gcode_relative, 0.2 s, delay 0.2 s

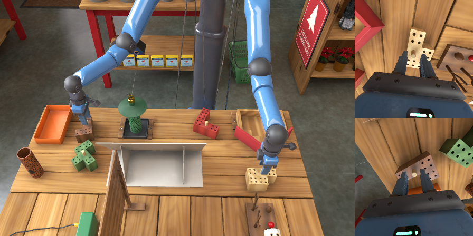R 620 -417 98, 0 0 -100, 98 21 0, 34. L 628 423 98, 0 0 -100, 95 30 0, 34. Base. Camera 1382 297 1201, -62 -21 -76, -31 95 0

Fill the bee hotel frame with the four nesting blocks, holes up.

T1 G91 G1 X-0.2 Y-0.2 Z-5.0
T2 G91 G1 X0.6 Y-0.1 Z-4.9
